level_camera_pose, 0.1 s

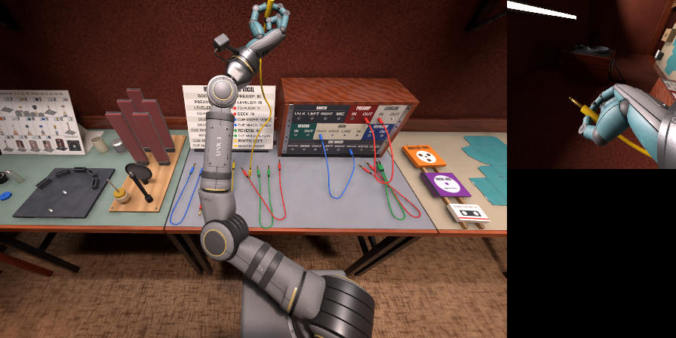R 35 88 545, -2 -65 76, 100 0 2, 2, tips 16 28 90, 16 47 91, 6 38 52. Base. Head 0 49. Camera 710, 0 75 66, 100 0 0
R509522386498435576600500502002t500500500i500500500m500500500 B500500500 E500500

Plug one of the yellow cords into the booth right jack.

R509522386498435576600500502000t502510496i502490494
